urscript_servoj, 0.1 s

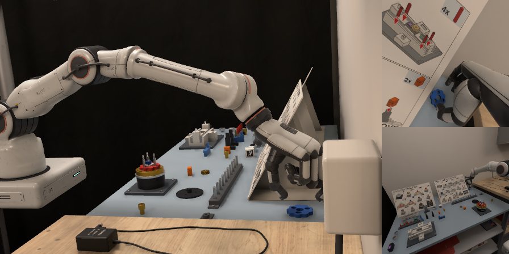R joints 12 60 47 -9 40 -13, 917 -152 45, 2 0 -100, 98 -17 2, 40, tips 21 25 169, 21 109 170, 9 62 105, -14 57 94, -30 55 85. Torso joints 506. Base. Camera 948 -1182 424, -26 95 -19, 96 25 -9
servoj([0.2050, 1.0526, 0.8155, -0.1487, 0.7063, -0.2320])
rq_move(181)
set_thumb([0.021, 0.025, 0.169])
set_index([0.021, 0.109, 0.170])
set_middle([0.009, 0.062, 0.105])
set_ring([-0.014, 0.057, 0.094])
set_little([-0.030, 0.055, 0.085])
set_torso([0.506])
set_base([0.000, 0.000, 0.0000])

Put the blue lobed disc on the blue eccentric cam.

servoj([0.2018, 1.0568, 0.8637, -0.1252, 0.6431, -0.2179])
set_thumb([0.021, 0.024, 0.169])
set_ring([-0.014, 0.057, 0.093])
set_little([-0.030, 0.056, 0.084])
